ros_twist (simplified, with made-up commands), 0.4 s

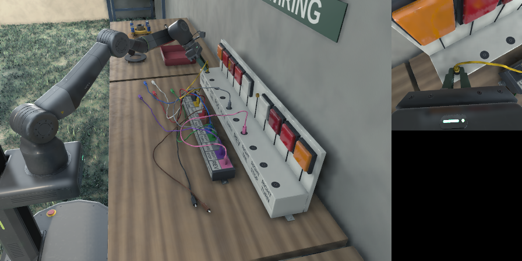R 783 406 892, 54 -25 -81, -43 -90 -1, 13. Base. Camera 407 -982 1520, 19 79 -58, 97 -23 0

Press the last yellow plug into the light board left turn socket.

twist: {linear: {x: -0.002, y: 0.001, z: -0.021}, angular: {x: 0.00, y: 0.00, z: 0.00}}
gripper: {position: 0.000}
cmd_vel: {linear: {x: 0.000, y: 0.000}, angular: {z: 0.000}}
